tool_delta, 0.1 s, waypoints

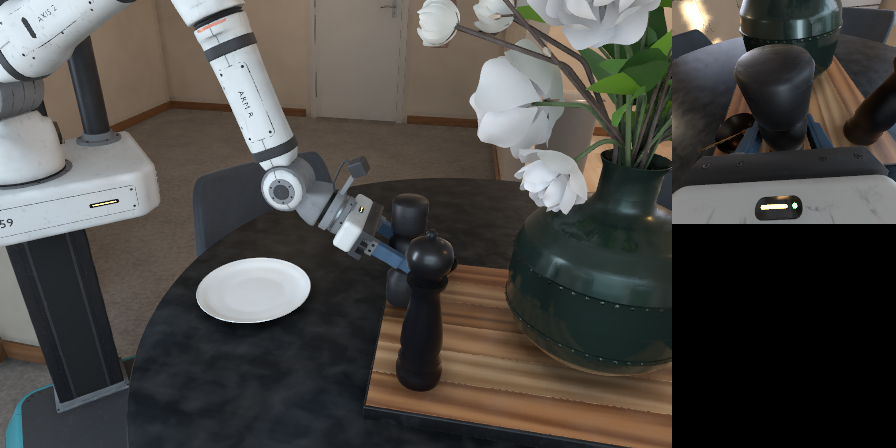R 119 396 665, 86 47 -20, -22 -1 -98, 55. Camera 1295, 0 46 89, 100 0 0

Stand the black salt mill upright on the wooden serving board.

R509525532494501504490
